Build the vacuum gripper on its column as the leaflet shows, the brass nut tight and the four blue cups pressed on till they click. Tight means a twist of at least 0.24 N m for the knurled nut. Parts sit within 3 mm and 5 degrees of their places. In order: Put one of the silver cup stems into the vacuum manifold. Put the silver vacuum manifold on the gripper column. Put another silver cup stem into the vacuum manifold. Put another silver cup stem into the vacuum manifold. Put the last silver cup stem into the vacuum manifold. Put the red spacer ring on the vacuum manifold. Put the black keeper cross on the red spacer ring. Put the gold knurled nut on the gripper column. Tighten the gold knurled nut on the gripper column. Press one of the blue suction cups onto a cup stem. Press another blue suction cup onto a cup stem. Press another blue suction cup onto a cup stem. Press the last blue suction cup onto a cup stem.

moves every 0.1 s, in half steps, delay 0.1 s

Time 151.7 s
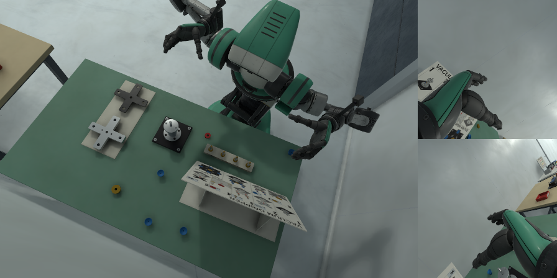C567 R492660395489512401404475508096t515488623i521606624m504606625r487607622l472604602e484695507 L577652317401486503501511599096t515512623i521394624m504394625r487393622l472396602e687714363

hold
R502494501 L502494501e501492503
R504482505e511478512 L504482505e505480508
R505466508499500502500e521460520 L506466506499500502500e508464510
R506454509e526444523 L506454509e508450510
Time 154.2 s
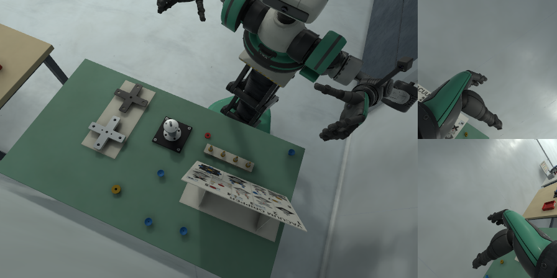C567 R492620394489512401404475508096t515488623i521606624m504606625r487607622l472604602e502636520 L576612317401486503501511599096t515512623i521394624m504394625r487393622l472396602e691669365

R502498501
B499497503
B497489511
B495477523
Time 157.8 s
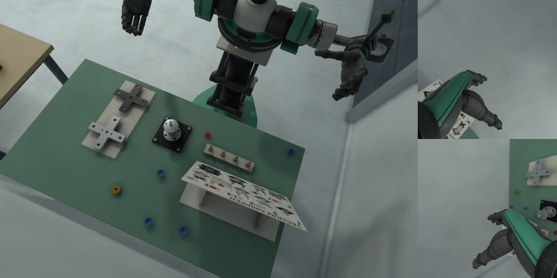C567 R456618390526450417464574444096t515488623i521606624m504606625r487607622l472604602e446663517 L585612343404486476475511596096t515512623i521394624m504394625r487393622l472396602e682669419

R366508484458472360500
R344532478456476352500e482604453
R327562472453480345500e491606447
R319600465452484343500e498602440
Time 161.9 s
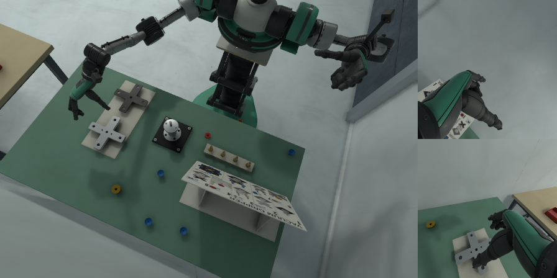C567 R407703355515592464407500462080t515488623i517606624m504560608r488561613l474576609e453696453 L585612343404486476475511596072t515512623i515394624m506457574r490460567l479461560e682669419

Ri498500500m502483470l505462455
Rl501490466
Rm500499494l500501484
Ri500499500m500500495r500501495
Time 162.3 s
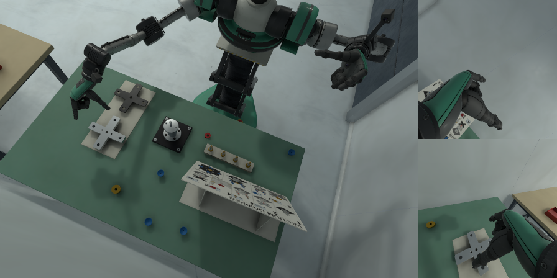C567 R407703355515592464407500462072t515488623i515606624m506543578r490539571l478538563e453695453 L585612343404486476475511596072t515512623i515394624m506457574r490460566l479461560e682669419

R501512503t500506502i500494502l501501497 L500514496501500498500t500494502i500505502
R499532506t500511501i500489501 L497534489504498493500t500489502i500511502
R496556510t500511501i500486501 L496558481505496489500t500489501i500511501
R493572512t500509500i500492500 L493576474507496485500t500489500i500512500
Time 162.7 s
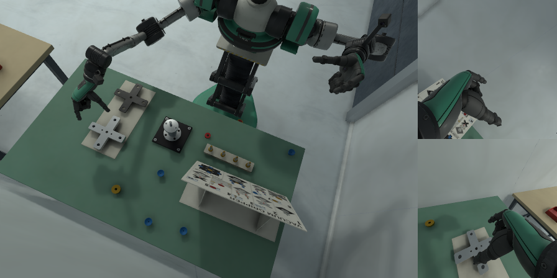C567 R407709356514592464407500462055t515498625i515593626m506543574r490540566l479539560e453699455 L585619341404490475474510596056t515502625i515405626m506457574r490460566l479461560e683668421

R494582510t500510501i500491501m500500499r500500499l500500499 L493590470509496482500t500491499i500510499
R496586507t500501500i500499500m501500500l500499500 L491598469509496482500t500490500i500512500
R499582502t500504500i500496500m501500500 L492600467509496482500t500488500i500512500
R502570497t500514499i500487499m500500498r500500498l500500498 L492600467510494480500t500488500i500512500
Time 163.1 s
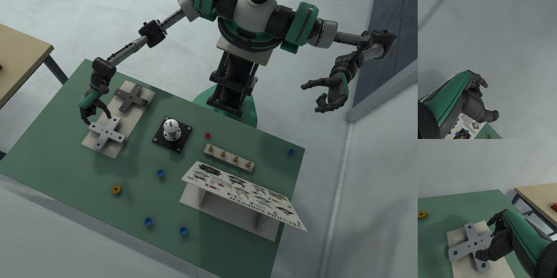C567 R405726357515592464407500462047t515504625i516588626m507543574r490540566l479539560e454707460 L583639335404504472472508596037t515490625i515420625m506457574r490460566l479461560e684667423

R504554493t500501500i500499500m499500500r500500501l500501500 L493600470510494480500t500490500i500512500
R504542493t500496500i500507500r500500501l500500501 L494602472510496480500t500491500i500505500
R503526495l500500501 L495604478510496480500t500492500i500505500
R502510497m500500501 L494602482510494480500t500497499i500506499r500500499l500500499
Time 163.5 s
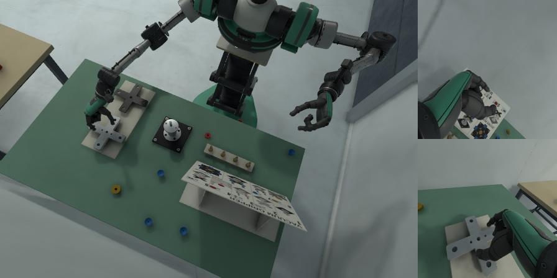C567 R406736356515592464407500462046t515505625i515589626m506543574r490540566l479539560e456710460 L582661329407519470470505595019t515478625i516429625m506457574r490460566l479461560e683668420

R500502500 L496602488510494480500t501486496i502519495m500500497r500500497l500500498
L498604492510494480500t500498500i500502500m500499500r499500500l501500500
L500606496510496480500t500490498i500506498m500500499r500500499l500500499
R500498500 L502606501510496480500t499505502i498490503m500500502r500500501l500500501
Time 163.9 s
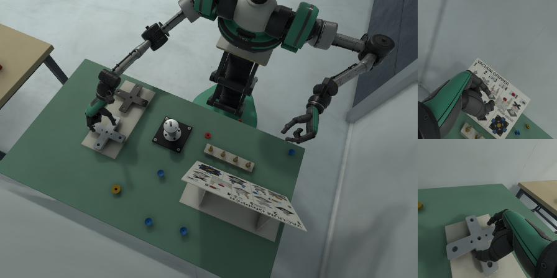C567 R406736356515592464407500462048t515504625i515590626m506543574r490540566l479539559e456710460 L581683327411534468467503594007t516470623i516439624m506456573r490460565l479461559e682671418

L502606504509496482500r500500501
L503606507508494484500
L502606508508496484500i500498500
L497604508508496484500
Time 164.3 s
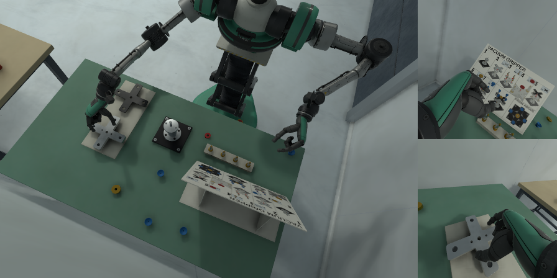C567 R406736356515592464407500462048t515504625i515590626m506543574r490540566l479539559e456710460 L582706328417546468465502593015t515474625i515432626m506457574r490460566l478461559e681674415

L492604505509496482500
L486604500510494480500
L474588496510494480500
L464566489510494480500
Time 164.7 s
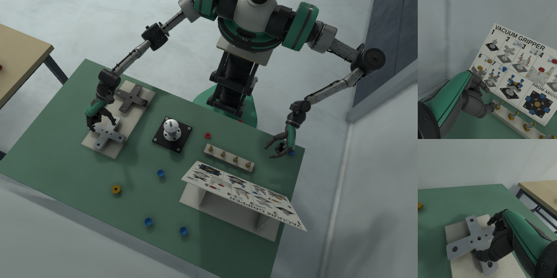C567 R406736356515592464407500462048t515504625i515590626m506543574r490540566l479539559e456710460 L579727328425558469462500592015t515474625i515432625m506457574r490460566l478461559e677683408

L462544486508496484500
L466532486506498487500
L476518492503498492500
L488506497
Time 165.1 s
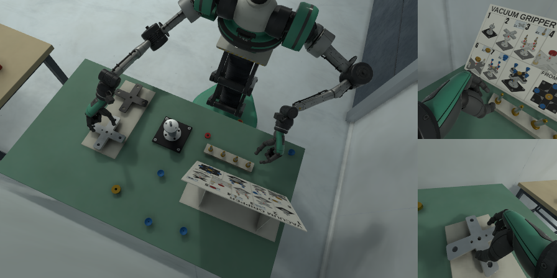C567 R406736356515592464407500462048t515504625i515590626m506543574r490540566l479539559e456710460 L573735325432567470460500592015t515474625i515432625m506457574r490460566l478461559e671692401

hold
hold
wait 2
L498502499
L489508491
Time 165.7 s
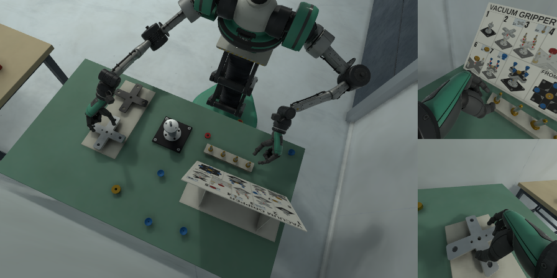C567 R406736356515592464407500462048t515504625i515590626m506543574r490540566l479539559e456710460 L572735325432567470459500591015t515474625i515432625m506457574r490460566l478461559e670693401

L477514483e477518481
L471514482e474516477
L473514483t501496500i500503500e475518480
L479512489t500494500i500505500
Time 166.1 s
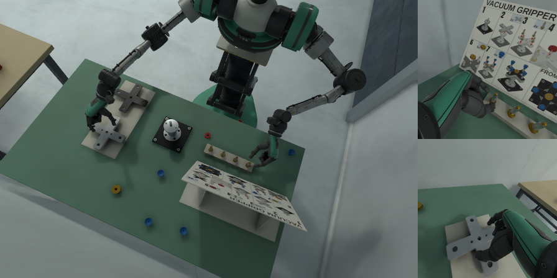C567 R406736356515592464407500462048t515504625i515590626m506543574r490540566l479539559e456710460 L567738321432567470460500591014t515474625i515433626m506457574r490460566l478461559e665696397

L484508492t500494500i500505500
L490504496t500495500i500505500
Lt500495500i500506500
Lt500495500i500506500
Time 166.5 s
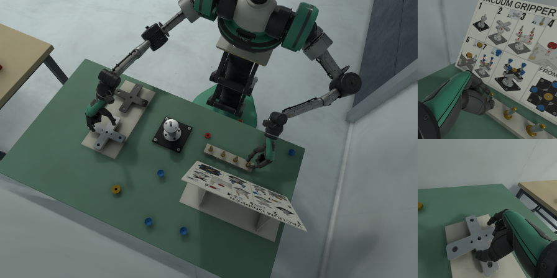C567 R406736356515592464407500462048t515504625i515590626m506543574r490540566l479539559e456710460 L565739320432567470460500591003t515467625i515439626m506457574r490460566l478461559e663698395

Lt500495500i501506500
Lt500498499i500503499
L500500500502500501500t500494497i501507497m500500498r500499498l501500499
Lt500492497i501508497m500500497r500500497l501500497
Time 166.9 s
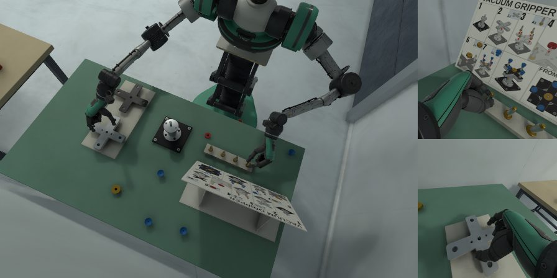C567 R406736356515592464407500462048t515504625i515590626m506543574r490540566l479539559e456710460 L565739320432567470459500591001t515465625i516442626m506456574r490460566l479461559e663698395

Lm500500497r500500497
Lt501492498m500500497r500500497l501500497
Lt501492498m500500497r500500497
R501500498 Lm500500497r500500497l500500498
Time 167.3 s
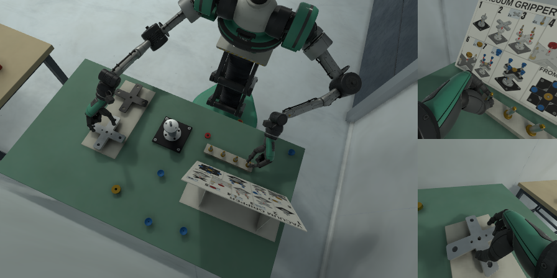C567 R406736356515592464407500462048t515504625i515590626m506543574r490540566l479539559e456710460 L565739320432567470459500591000t515465624i516442626m506456570r490460562l479461556e663698395

R506510490
R509522482 Lm500500497r500499498l500499498
R508530484
R503530492i500499500
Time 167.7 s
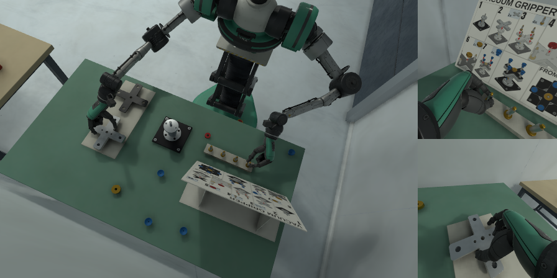C567 R408740353515592464408500462048t515504625i515590626m506543574r490540566l479539559e457711457 L565739320432567470459500591000t515465624i516442626m506456567r490459559l479460553e663698395

R503526499t500503500i500497500 Lm500499498r500499499l500499499
R502520501
Ri500497500
R499504502t500503500i500497500 Lr499499499
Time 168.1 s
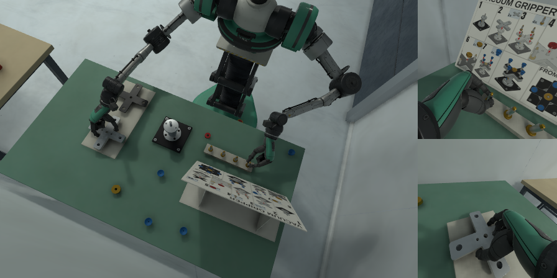C567 R408744353515592464407500462044t515507625i515587626m506543574r490540566l479539559e458712458 L565739320432567470459500591001t515465624i516442626m506455565r490459558l478459553e663698395

Ri500497500
Ri500497500
Rt500502500i500497500
Rt500502500i500496500
Rt500502500
Rt500503500i500501500
hold
Rt500499500i500500499
Rt500504499i500493499m500500499r500500499
Rt500510499i500488499m500500497r500500497l500500497
Rt501513499i501486499l501500497
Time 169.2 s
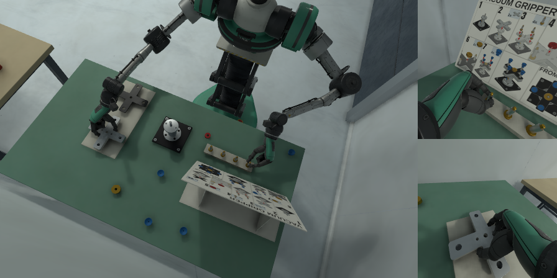C567 R408744353515592464407500462036t515512624i515581625m506543574r490540566l479539559e458712458 L565739320432567470459500591001t515465624i516442626m506455565r490458558l478459552e663698395

Rm500500497r500500497
Rt501515498i502485498m500500497r500500497l501501498
Rm500500497l501500498
Rm500500497r500500497l500500498
R500496500m500500497r500500497l500500498 L500496500
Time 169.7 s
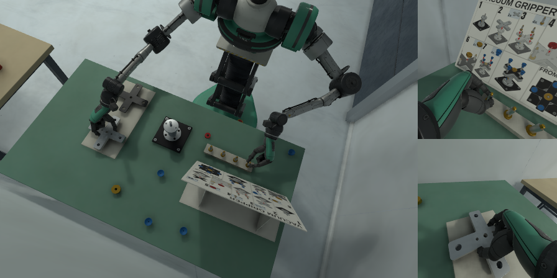C567 R408744353515592464407500462033t515513624i515580625m506544569r491540561l479540555e458712458 L565739320432567470459500591001t515465624i516442626m506455565r490458558l478459552e663698395

R500482500 L500480500500506500500
R503464499m501500497r500501498l500501498 L500460500500514500500
R506442501498500499500 L499446502500520500500
R517426503e488480504 L492442505500526500500
